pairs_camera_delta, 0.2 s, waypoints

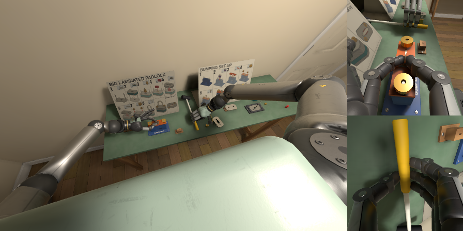R 150 30 823, -51 51 70, -83 -7 -55, 12, tips 0 -16 144, 23 14 146, 0 14 146, -23 14 147. L -119 43 730, 91 -8 41, 28 84 -47, 0, tips 0 9 145, 23 -82 143, 0 -7 147, -23 -91 139. Base. Head -16 58. Camera 1600, 0 -52 -85

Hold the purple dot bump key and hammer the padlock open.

R: position x=+11 y=-10 z=-8 rotation rx=-6.4 ry=-14.9 rz=+8.9 grip=-12 thumb thumb_x=+0 thumb_y=+20 thumb_z=-9 index index_x=+0 index_y=-11 index_z=-4 middle middle_x=+0 middle_y=-11 middle_z=-4 ring ring_x=+0 ring_y=-11 ring_z=-5 | L: position x=+0 y=+1 z=+0 rotation rx=-0.2 ry=+0.6 rz=+0.7 thumb thumb_x=+0 thumb_y=-4 thumb_z=-2 index index_x=+0 index_y=+0 index_z=+0 middle middle_x=+0 middle_y=+9 middle_z=-4 ring ring_x=+0 ring_y=-2 ring_z=-1 | base forward=+0 left=+0 turn_left=+0.0 | head pan=+0.1 tilt=-0.1
